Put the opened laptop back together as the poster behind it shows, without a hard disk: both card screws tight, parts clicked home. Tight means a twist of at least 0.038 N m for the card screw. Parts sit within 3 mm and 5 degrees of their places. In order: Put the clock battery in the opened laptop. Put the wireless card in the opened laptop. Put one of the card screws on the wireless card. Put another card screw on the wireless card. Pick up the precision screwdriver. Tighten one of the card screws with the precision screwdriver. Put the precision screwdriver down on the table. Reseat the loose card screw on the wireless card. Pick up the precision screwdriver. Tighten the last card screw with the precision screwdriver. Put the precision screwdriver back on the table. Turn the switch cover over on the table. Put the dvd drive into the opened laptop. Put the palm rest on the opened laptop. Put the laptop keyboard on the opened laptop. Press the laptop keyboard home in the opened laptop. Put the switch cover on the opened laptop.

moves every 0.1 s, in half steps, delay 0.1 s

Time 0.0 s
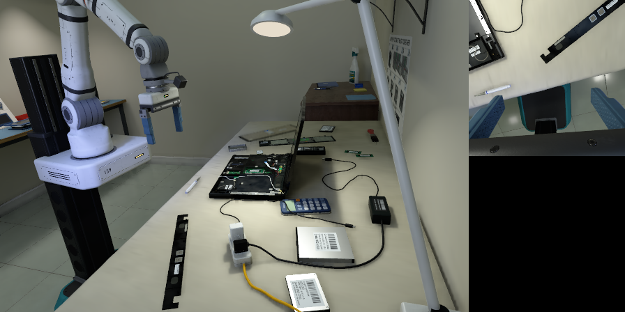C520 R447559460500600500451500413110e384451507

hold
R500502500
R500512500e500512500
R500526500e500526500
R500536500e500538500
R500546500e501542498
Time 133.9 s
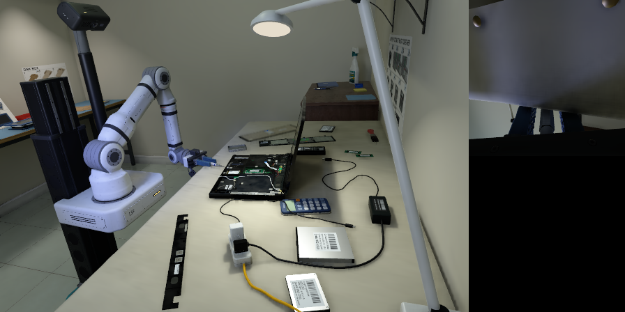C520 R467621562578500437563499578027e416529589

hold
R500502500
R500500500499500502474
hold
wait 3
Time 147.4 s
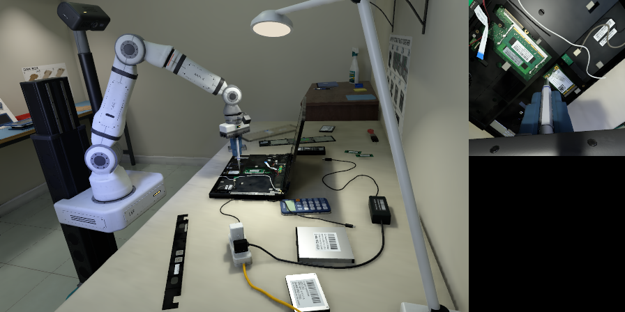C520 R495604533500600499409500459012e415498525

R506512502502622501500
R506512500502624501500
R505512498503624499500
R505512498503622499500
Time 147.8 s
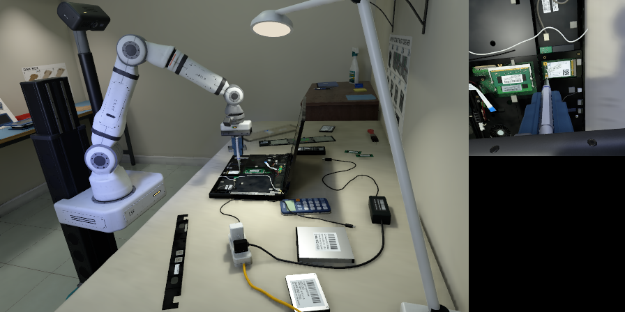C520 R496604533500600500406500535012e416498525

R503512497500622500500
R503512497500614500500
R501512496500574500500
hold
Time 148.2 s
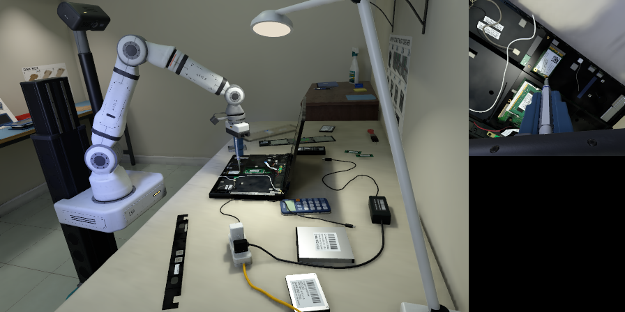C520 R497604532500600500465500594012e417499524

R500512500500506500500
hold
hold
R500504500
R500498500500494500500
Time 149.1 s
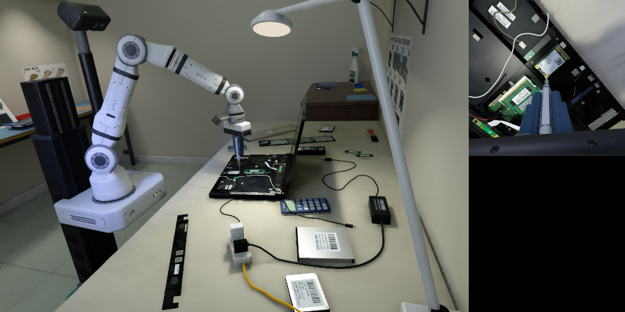C520 R496603533500600500429500570012e416498524

R492500503500380500500
R493500502500380500500
R494500500500380500500
R494500498500380500500
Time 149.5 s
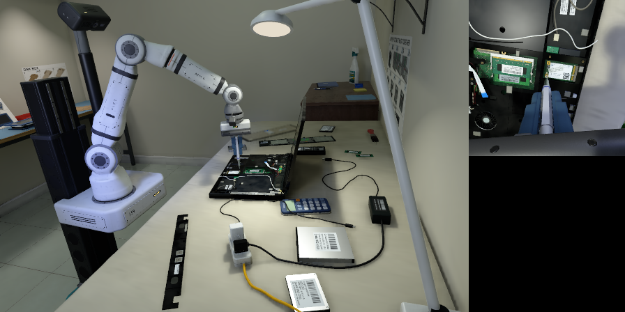C520 R495603533500600500402500478012e415498524

R495500496499380502500
R495500496499378502500
R495500496500378500500
R496498494500380500500
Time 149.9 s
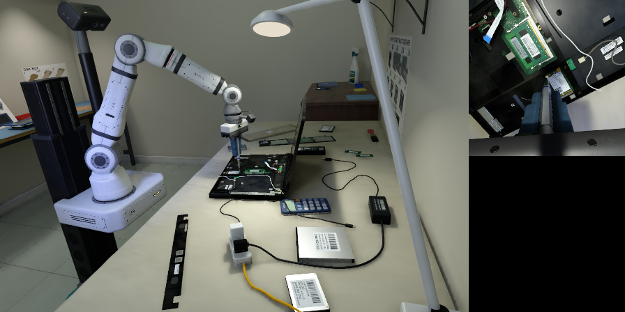C520 R494603532500600500456500410012e415497524

R498498493500380500500
R500500494500380500500
R500500494500380500500
R502500494500378500500
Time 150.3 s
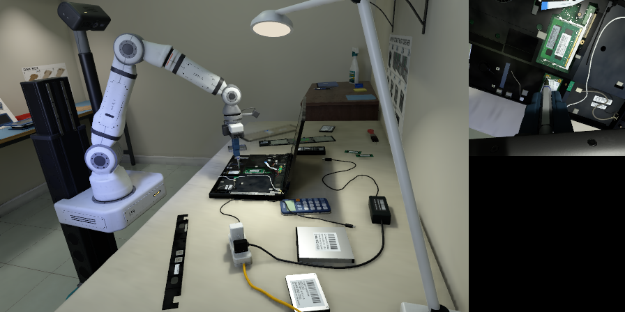C520 R494603531500600500542500409012e414497524

R504500495500378500500
R506500496500380500500
R506500496501380498500
R505500498501380498500
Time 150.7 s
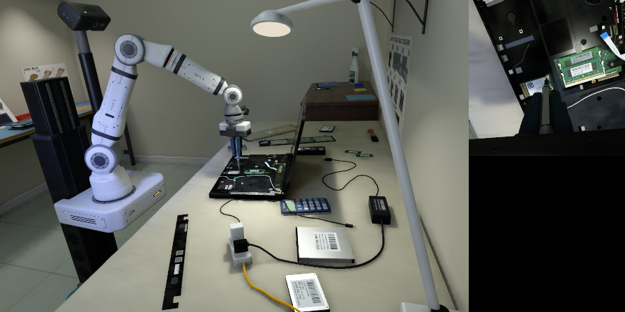C520 R495603530499600500594501466012e415498523

R506498500498378499500
R506498502498378499500
R506500502500380500500
R505500504500380500500
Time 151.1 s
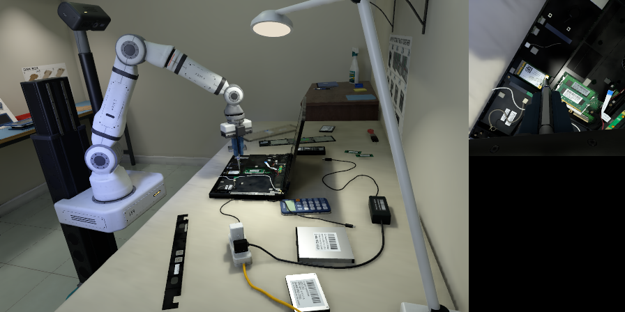C520 R496603530500600500585500552012e416498524

R504500506500380500500
R502500505500388500500
R501500503503428499500
R501502503
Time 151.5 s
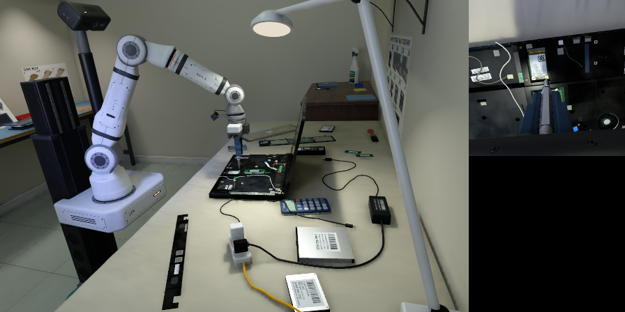C520 R497603531500600500520500598012e417498524

R500508500500496500500
R498512499500508500500
R499512497500550500500
R498512495499594502500
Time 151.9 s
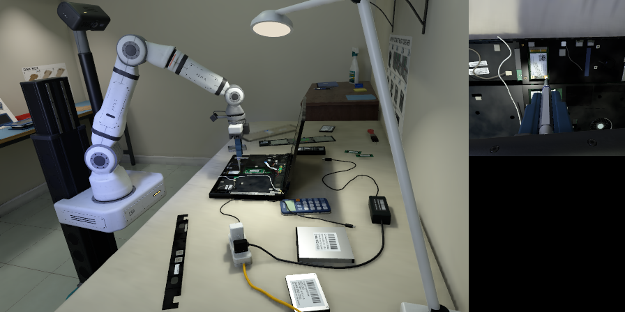C520 R497604531501600501521499598012e417499524

R496512494499616502500
R493512495499622502500
R493512497499624502500
R493512497501624503500
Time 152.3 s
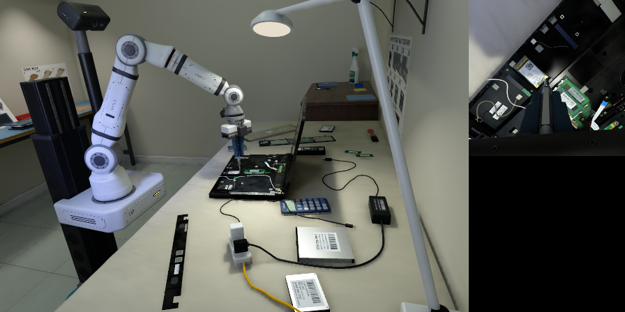C520 R496604530501600500587499550012e416498524

R492512499501622503500
R491512501501622503500
R492512503501624503500
R492512505501624503500
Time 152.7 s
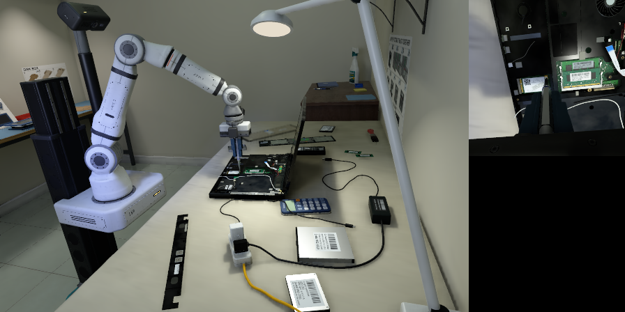C520 R495604530501600500593499464012e415498523

R493512506501622503500
R495512509502622501500
R496512509502624501500
R498512510502624501500
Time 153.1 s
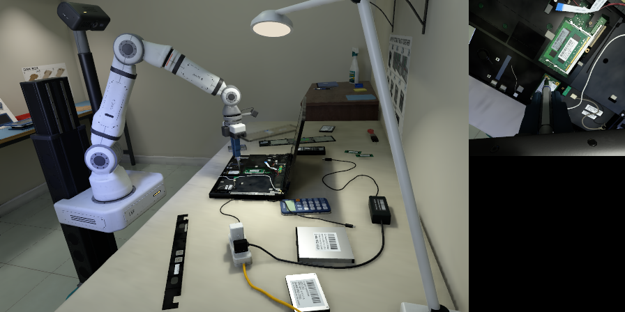C520 R494604531501600499519499402012e414497524

R501512509504622501500
R502512507504622501500
R503512508504622501500
R506512507502622501500
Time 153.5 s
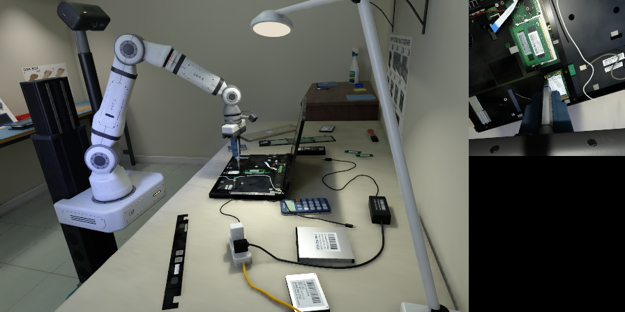C520 R494604532500600499445499417012e415498524

R506512507503624499500
R507512505503624499500
R507512503503622499500
R508512501502622501500
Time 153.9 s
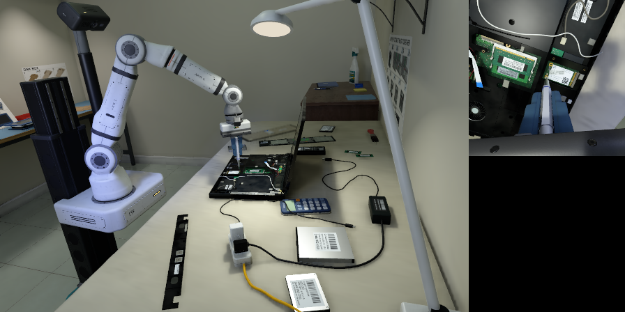C520 R495604533500600500400500502012e416498525

R507512498501624498500
R505512498501624498500
R506512496501622498500
R504512495500614500500
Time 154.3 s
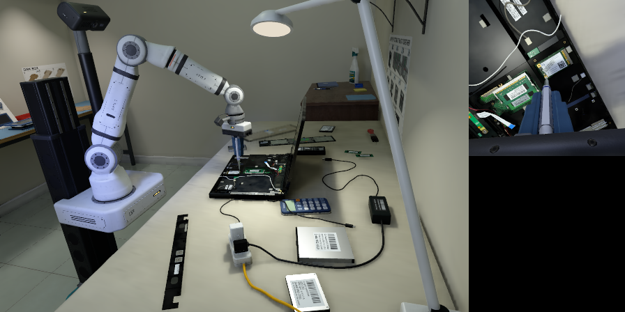C520 R496604533500600500439500579012e417499524

R501512496500574500500
R501512498
R501512498500506500500
hold
